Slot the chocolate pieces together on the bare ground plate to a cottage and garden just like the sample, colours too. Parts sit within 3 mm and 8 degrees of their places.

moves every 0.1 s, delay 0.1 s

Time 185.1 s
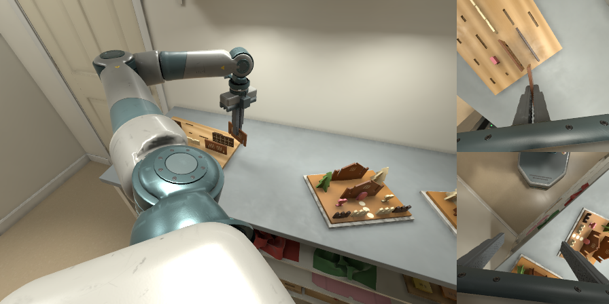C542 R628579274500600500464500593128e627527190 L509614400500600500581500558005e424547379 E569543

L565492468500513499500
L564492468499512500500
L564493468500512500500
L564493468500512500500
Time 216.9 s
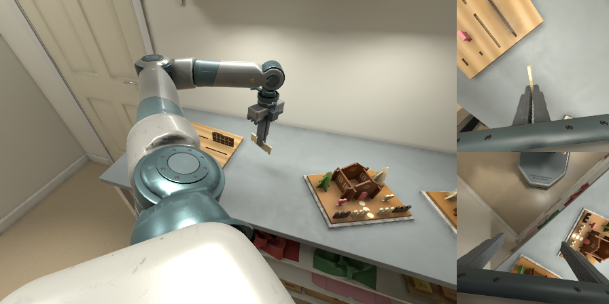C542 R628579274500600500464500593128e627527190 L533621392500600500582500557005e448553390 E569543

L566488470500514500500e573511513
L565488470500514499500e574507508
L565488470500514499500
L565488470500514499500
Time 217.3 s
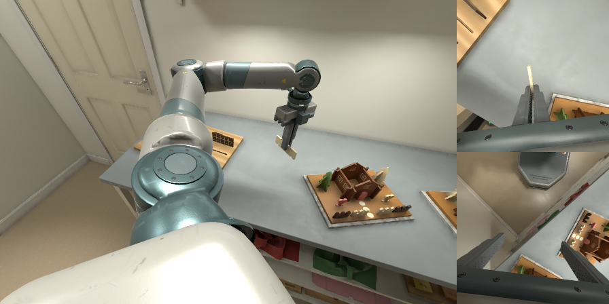C542 R628579274500600500464500593128e626527190 L555617383500600500590500543005e471557394 E569543

L566488470500513499500
L566487471500512500500
L566488470501512500500
L565488470501511499500
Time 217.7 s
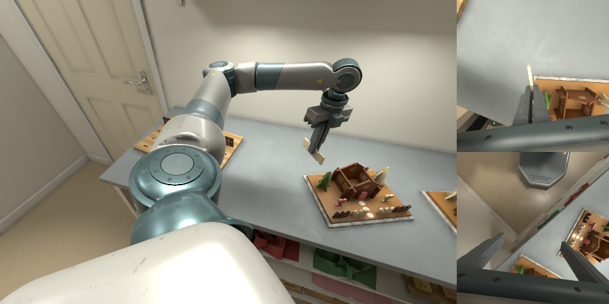C542 R628579274500600500464500593128e626527190 L576614373500600499596500529005e494558394 E569543

L565489470501510499500
L565490470500509499500
L561494472500508499500
L553501475500507499500e553498476
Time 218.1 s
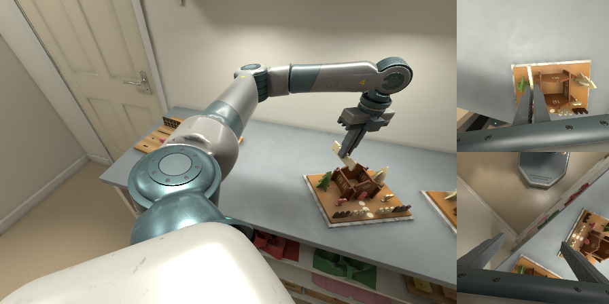C542 R628579274500600500464500593128e626527190 L598611364500600499599501517005e518558388 E569543

L539508481
L522513489
L509512495501501499500
L502508498
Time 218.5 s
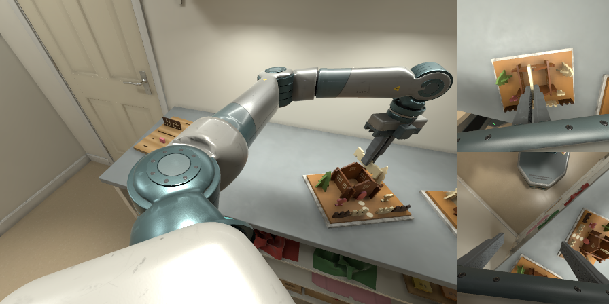C542 R627579274500600500464500593128e626527190 L612612358500600499599500511005e531558382 E569543

hold
hold
hold
hold
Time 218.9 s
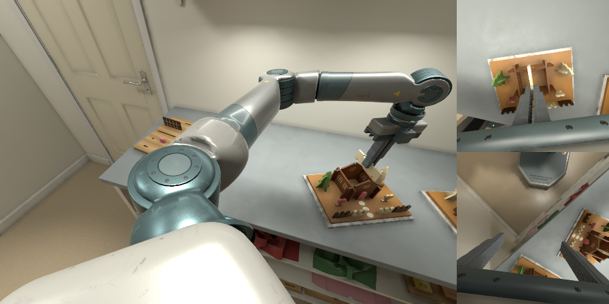C542 R627579274500600500464500593128e626527190 L613615358500600500599500510005e532559381 E569543

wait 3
L499499498
L499500498
L499502498
L499504498
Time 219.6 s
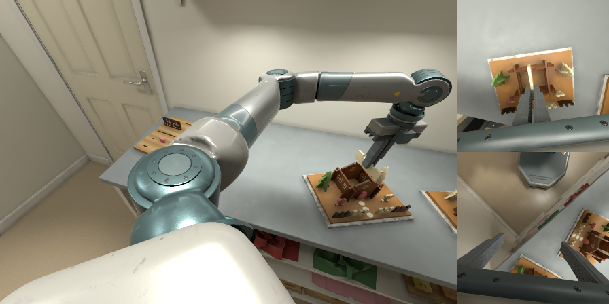C542 R627579274500600500464500593128e626527190 L613615358500600500599500511005e532559382 E569543

L499506499
L500506499
L500506499
L500506498
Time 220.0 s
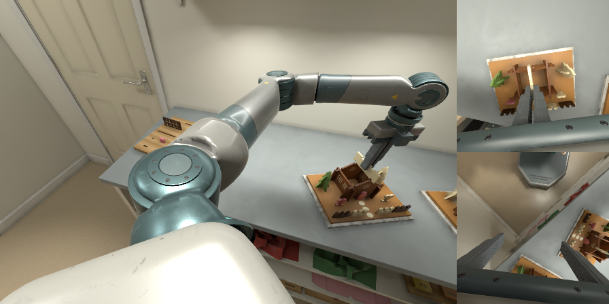C542 R627579274500600500464500593128e626527190 L613617358500600500599500511005e532560382 E569543

L499506498
L499507498
L499507498
L499499499
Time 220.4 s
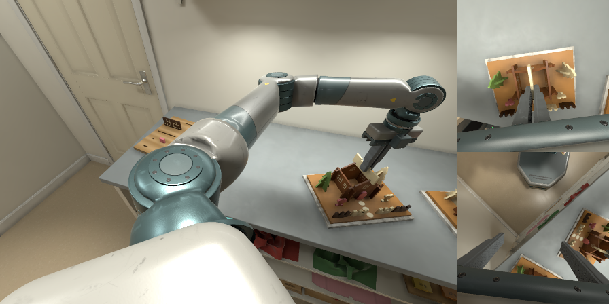C542 R627579274500600500464500593128e626527190 L613619358501600500599499511005e532561382 E569543

L499498499
hold
hold
hold
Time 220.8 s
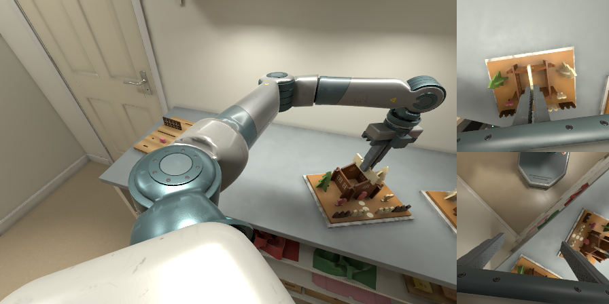C542 R628579274500600500464500593128e626527190 L613619358500600500599500511005e532561381 E569543

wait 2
L499497499
L499496499
L499495498
L499495498
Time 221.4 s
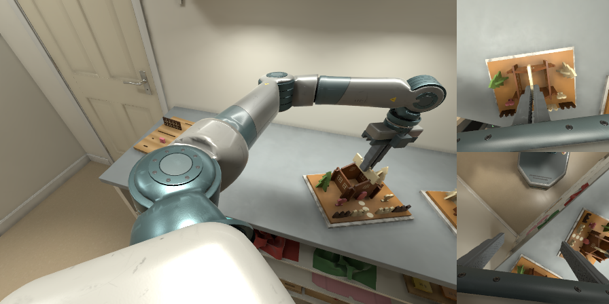C542 R627579274500600500464500593128e626527190 L613619358500600500599500511005e532561382 E569543

L499499498
L499502498
L499505499
L499506499
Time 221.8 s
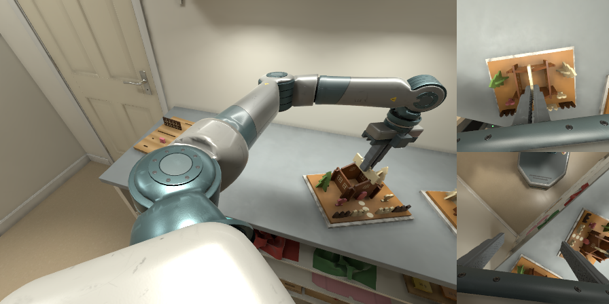C542 R627579274500600500464500593128e626527190 L613619357500600500599500511005e532561382 E569543

L499506499
L499505499
hold
hold
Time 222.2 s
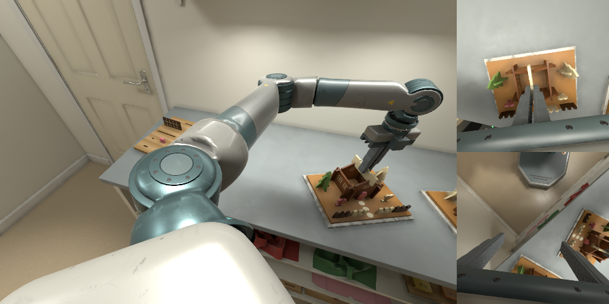C542 R627579274500600500464500593128e626527190 L613621357500600500599500511005e531562382 E569543

hold
L499500499500500500540
L499500499500500500540
L500500498500500500540
L500499498500500500540
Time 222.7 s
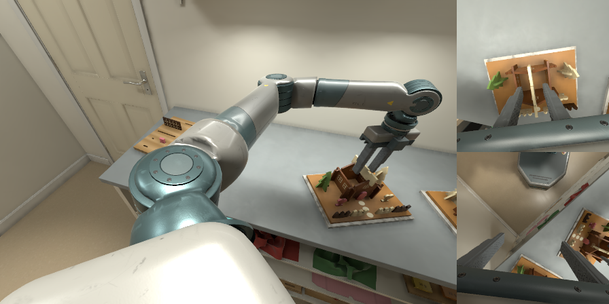C542 R627579274500600500464500593128e626527190 L613621358500600500599500510046e531562382 E569543

L500498498500500500540
L499498498500500500540
L499498499500500500531
hold
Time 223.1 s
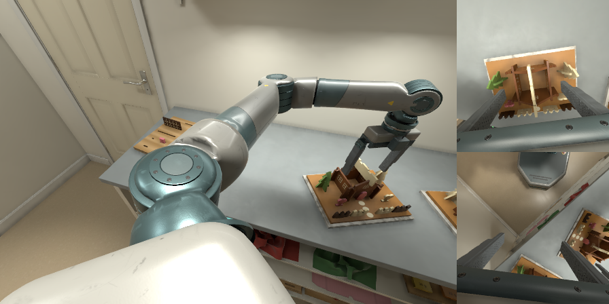C542 R627579274500600500464500593128e626527190 L613621357500600500599500510128e531562382 E569543

L499493499
L499484499
L494474501
L484467506501501499500
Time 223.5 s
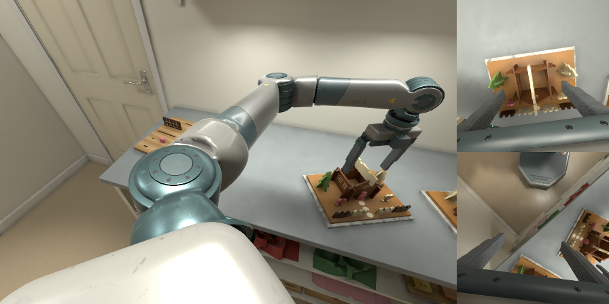C542 R627579274500600500464500593128e626527190 L613619358500600500599500511128e531562381 E569543

L469470514502501499500
L454479522503502499500
L443491528504503500500
L438498530504504500500
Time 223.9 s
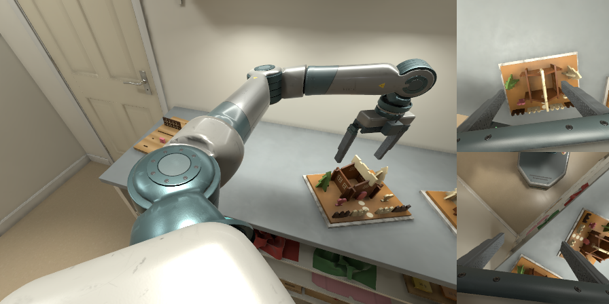C542 R627579274500600500464500593128e626527190 L603610363502600502600498509128e524558386 E569543

L436502531504504500500
L436503531504504500500
L436503531505505500500
L436503531506505500500
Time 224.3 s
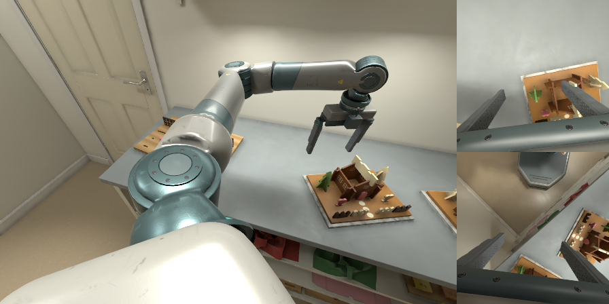C542 R628579274500600500464500593128e626527190 L582611373502600507600497504128e503558392 E569543

L436504531506505499500
L436504531506505499500
L437503531506505499500
L437503531506506500500
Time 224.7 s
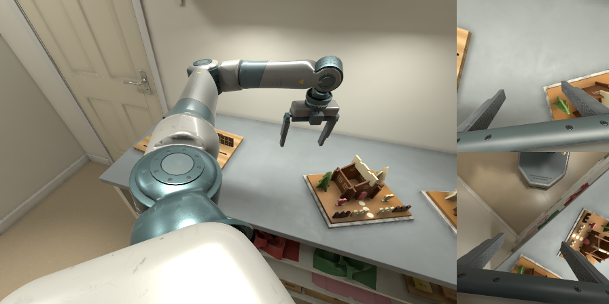C542 R628579274500600500464500593128e626527190 L562613384505599513600496498128e480557395 E569543

L437503531507506500500
L437503532507506500500
L436503532507506499500
L436503532507506499500
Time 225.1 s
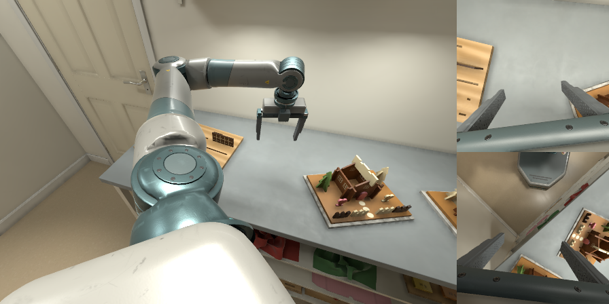C542 R628579274500600500464500593128e627527190 L542614395506598520599495491128e456554392 E569543

L436503531507506499500e430487473
L437502531508506499500e433488469
L437502531508506499500e438489466
L437503532507506499500e440490463
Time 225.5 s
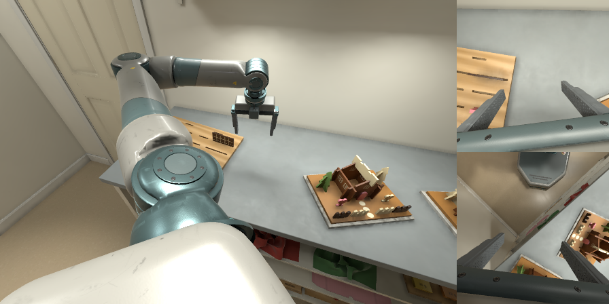C542 R628579274500600500464500593128e627527190 L521616406510596528598495483128e432549383 E569543

L437503532507506499500
L437502532507506499500
L437502532508506499500
L437502531508506499500e456493458
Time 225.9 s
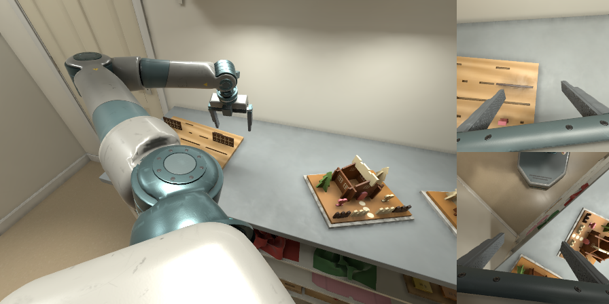C542 R628579274500600500464500593128e627527190 L501617417513593534597495476128e413546371 E569543

L437502531507506499500e460498459
L437503531507506499500e464499460
L437503531507506499500e471500464
L437503531507506499500e474500466
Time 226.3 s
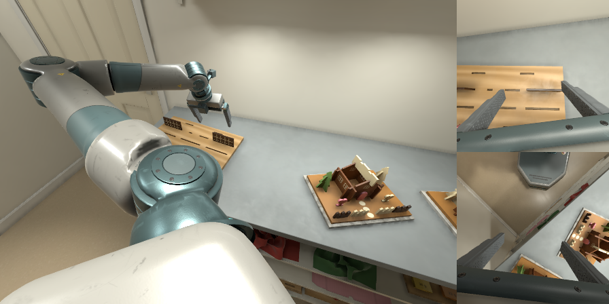C542 R628579274500600500464500593128e627527190 L481618427517590540595496469128e399544357 E569543

L436502531507505499500e478502469
L436502531506505499500e481505473
L436502531506504499500e485509478
L437502532506504499500
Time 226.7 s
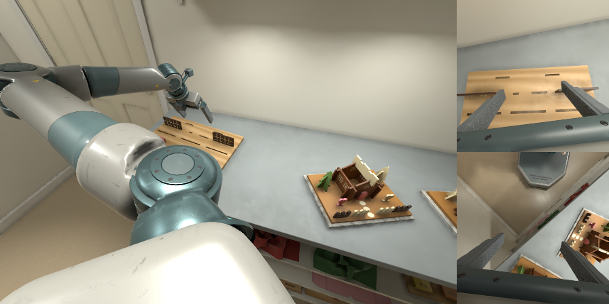C542 R628578274500600500464500593128e627527190 L460619438521587545593497462128e391544346 E569543

L437504531506504499500
L436504531505504500500
L440505529505504500500e496522495
L445508527504503500500
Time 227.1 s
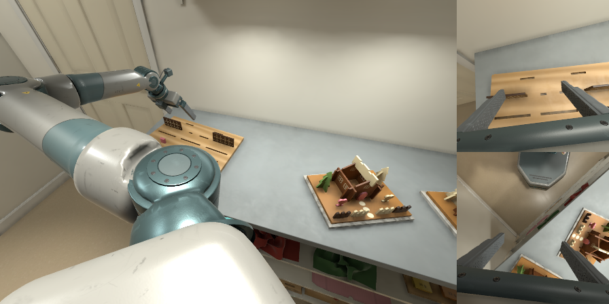C542 R628579274500600500464500593128e627527190 L440621449524584549591498458128e387548340 E569543

L455511521503502500500
L468514514502501500500
L481512508
L490508503
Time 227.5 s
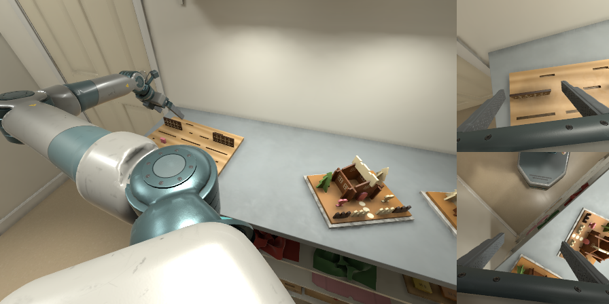C542 R629579274500600500464500593128e627528190 L426626455526582550590499455128e387556340 E569543

hold
hold
hold
L500509499
L501519500
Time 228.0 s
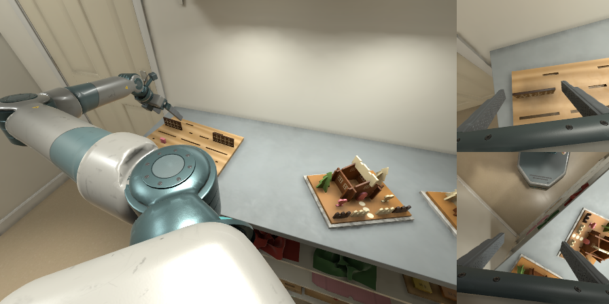C542 R629579274500600500464500593128e627528190 L424627456526582551590500456128e387558340 E569543

L501531500e504518505
L501536500e505521506
L500533499e504521503
L500525499e504514504
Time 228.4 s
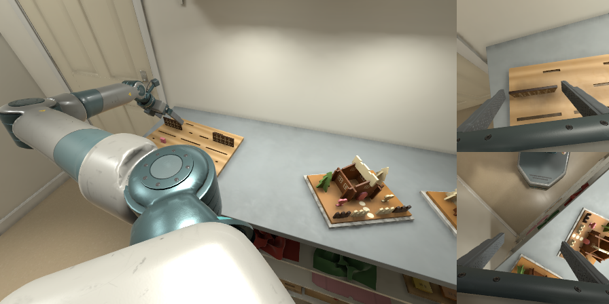C542 R629579274500600500464500593128e627527190 L424636457526582551590499456128e388562341 E569543

L500514498
hold
hold
hold
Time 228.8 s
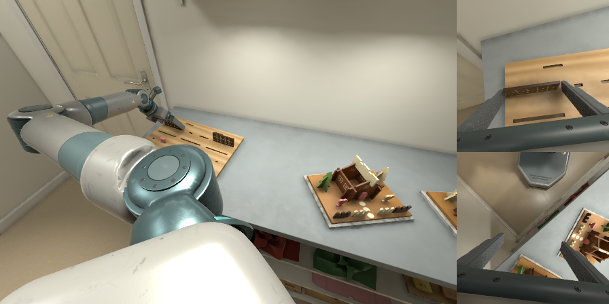C542 R629579274500600500464500593128e627527190 L425643457526582551590500456128e389565342 E569543

L499499499
hold
L499499499501500500477
hold
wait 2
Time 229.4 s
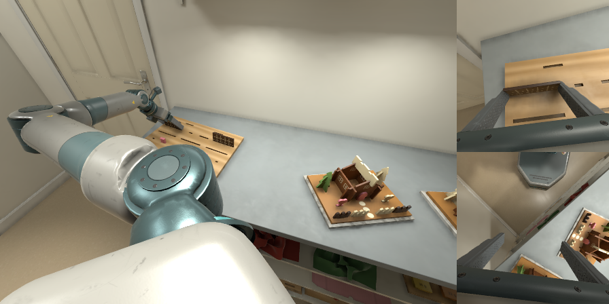C542 R629579274500600500464500593128e627527190 L425643457526582551590500456111e389565341 E569543

L500495499
L500488499
L501477498
L504464496499500501500
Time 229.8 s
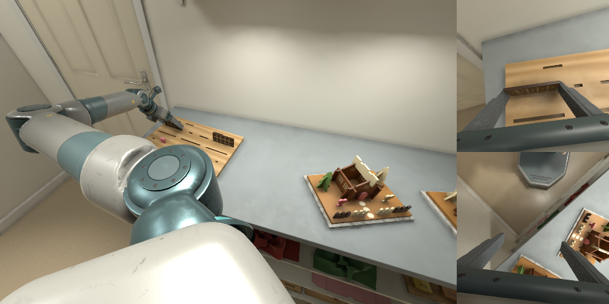C542 R629579274500600500464500593128e627527190 L425641457525582551590500456110e389565341 E569543

L514457490499501501500e497475499
L530456482498503502500e497469498
L545463474498505503500e499469499
L556473468497506505500e502469503
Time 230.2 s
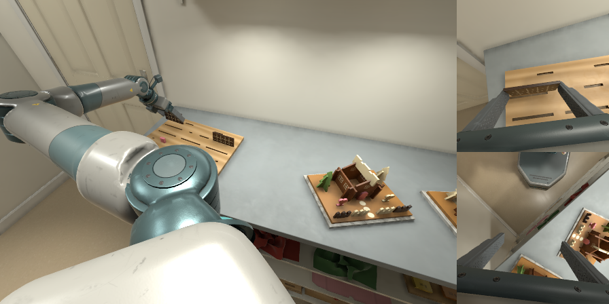C542 R629578274500600500464500593128e627527190 L431628453525583550589501454110e388556340 E569543

L561483465496507506500e506474509
L563489464495508506500
L564493463495508506500
L564494462494509507500
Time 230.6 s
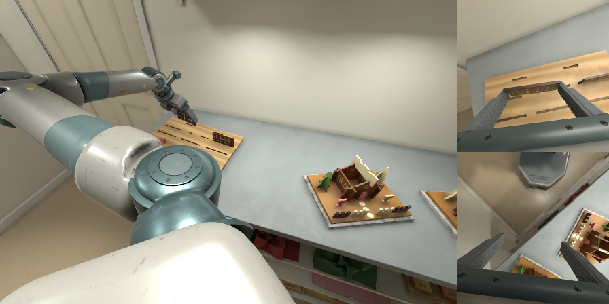C542 R629579274500600500464500593128e627527190 L450622443522587544585505447110e389547342 E569543

L564495462494509508500e520487528
L564495462494510508500
L564495462494510508500
L563495462493511509500
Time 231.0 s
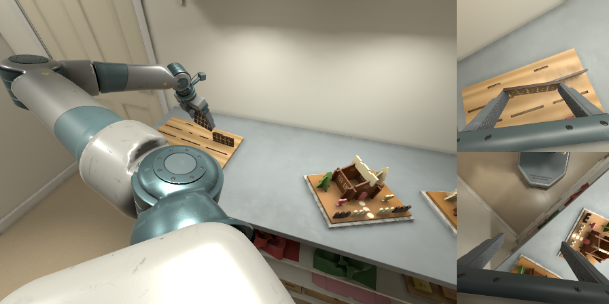C542 R628579274500600500464500593128e627527190 L471621431519591537579509439110e395542351 E569543

L563495462493511509500
L563495462493511510500e543505545
L563495462493511510500
L563494462493512510500
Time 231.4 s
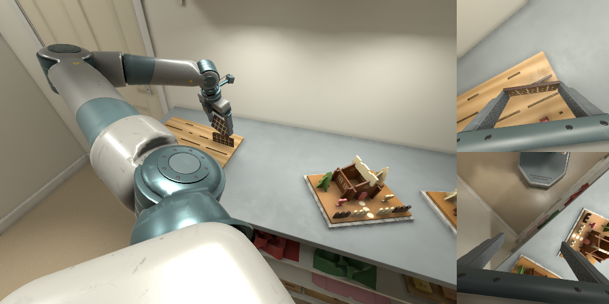C542 R628579274500600500464500593128e627527190 L492620419512595528569512429110e406540363 E569543

L563494462493512510500
L563494462493512510500
L562494462493512510500
L562494462492511510500
